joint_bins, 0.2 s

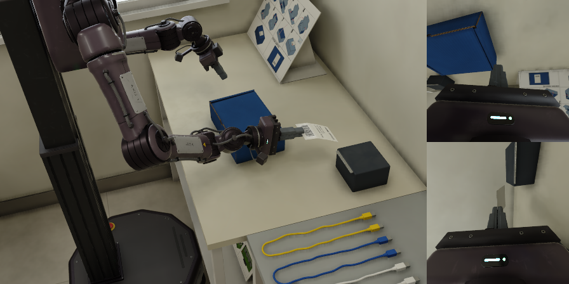R joints 11 38 -64 81 50 -9 -43, 571 -228 148, 99 1 -14, -14 0 -99, 0. L joints -18 -1 -13 115 13 -71 -15, 445 143 149, 44 -9 -89, 21 98 1, 0. Torso joints 859. Base. Camera 113 -1299 1099, 14 75 -64, 97 -25 -8

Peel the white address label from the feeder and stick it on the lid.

118 118 120 140 143 126 108 0 142 126 124 116 121 120 123 0 128 128 128 128
